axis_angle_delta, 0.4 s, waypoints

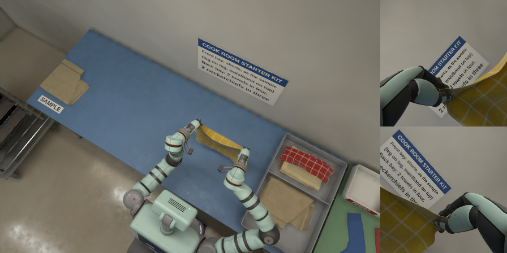R 591 -139 416, 54 1 -84, 84 4 54, 0, tips 15 39 103, 18 45 106, 4 32 102. L 594 115 417, 54 -8 -84, -83 13 -54, 0, tips 13 -38 104, 19 -42 105, 4 -35 104. Base. Camera 172 -115 1707, 28 19 -94, 52 -86 -2

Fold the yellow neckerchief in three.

right position: -0.1 -0.3 0.0; rotation: 0.84 -0.47 -0.27 0.1; thumb: 0.3 3.0 -2.0; index: -0.3 -2.6 -1.4; middle: 0.1 -0.6 -0.4
left position: -0.1 -0.3 0.0; rotation: -0.45 -0.85 0.26 0.1; thumb: 0.5 -3.2 -2.1; index: -0.5 2.5 -1.5; middle: 0.2 0.9 -0.7
base: 1.4 -12.6 -0.3
